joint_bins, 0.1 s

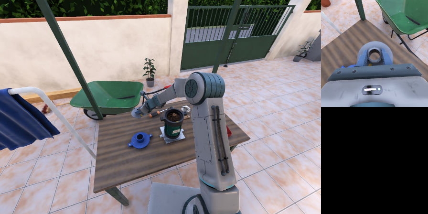R joints -10 41 21 99 69 22 68, 587 389 169, 22 71 -67, 96 -29 1, 40. Torso joints 473. Base. Head 7 42. Camera 6 160 751, 73 9 -67, 12 -99 0

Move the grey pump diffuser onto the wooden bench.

124 140 129 118 126 128 123 70 128 128 128 128 128 128
